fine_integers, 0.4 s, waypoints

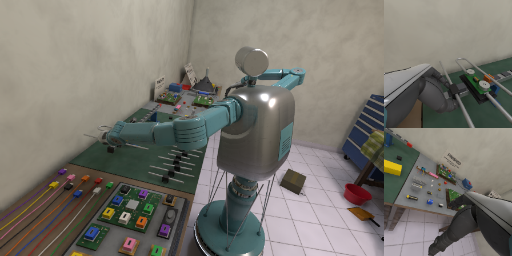R 414 -401 965, 0 0 -100, 100 0 0, 96, tips 15 -12 123, 21 106 124, 4 106 125. L 446 555 871, 31 -52 -80, -86 -51 -1, 21, tips 15 -21 124, 15 -72 126, 7 -43 71. Base. Camera -285 946 1376, 55 -71 -44, -74 -66 14
41376,-40086,96539,-22203,-22195,22,9600,1504,-1202,12308,2120,10564,12425,406,10633,12533,44592,55525,87081,23571,-13463,8011,2127,1463,-2112,12431,1502,-7215,12575,662,-4261,7062,0,0,0

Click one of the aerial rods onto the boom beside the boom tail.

41376,-40085,96538,-22216,-22209,-4,9600,1500,-1198,12309,2123,10560,12426,403,10630,12534,43801,56079,89149,24137,-13785,7111,2122,1472,-2098,12432,1504,-7221,12573,662,-4324,7358,-6,-2,1
